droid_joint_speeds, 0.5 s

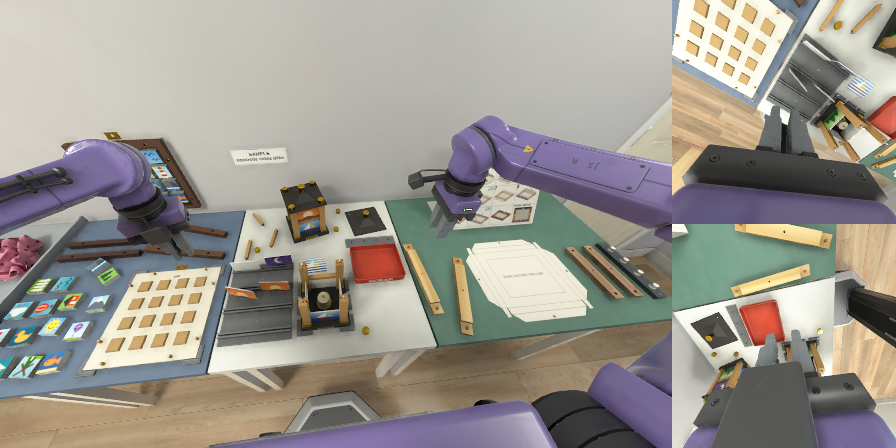R joints 143 62 47 113 79 106 -80, 449 -290 303, 0 0 -100, -100 3 0, 22. L joints 145 60 45 112 -33 -104 -85, 451 290 302, 0 0 -100, 36 -93 0, 14. Torso joints 786. Base. Camera 128 -9 701, 67 -8 -74, -11 -99 0

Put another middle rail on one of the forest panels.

[0.00, 0.00, 0.00, 0.00, 0.00, 0.00, 0.00, 0.76, 0.00, 0.00, 0.00, 0.00, 0.00, 0.00, 0.00, 0.85, 0.000, 0.153, 0.000, 0.000]
